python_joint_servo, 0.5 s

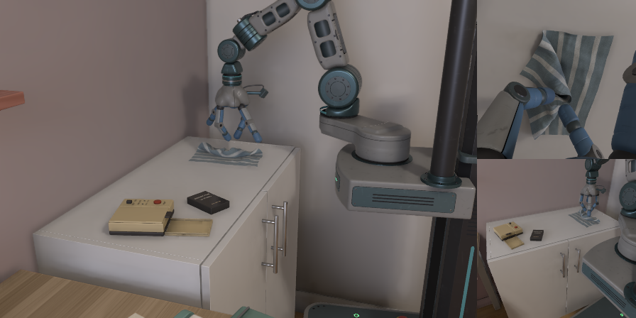R joints 45 -38 11 120 0 48 -57, 499 -160 73, 0 0 -100, 65 76 0, 14, tips 0 -16 158, 124 0 138, 0 17 157, -124 0 138. Torso joints 535. Camera 196 1298 506, 18 -93 -33, -98 -19 -1
arm.servo_j([0.787, -0.655, 0.193, 2.101, -0.001, 0.846, -0.992])
arm.gripper.move(0.014)
arm.move_thumb(0.000, -0.016, 0.158)
arm.move_index(0.124, 0.000, 0.138)
arm.move_middle(0.000, 0.017, 0.157)
arm.move_ring(-0.124, 0.000, 0.138)
torso.move(0.535)

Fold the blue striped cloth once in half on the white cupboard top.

arm.servo_j([0.789, -0.619, 0.169, 2.124, -0.001, 0.847, -0.848])
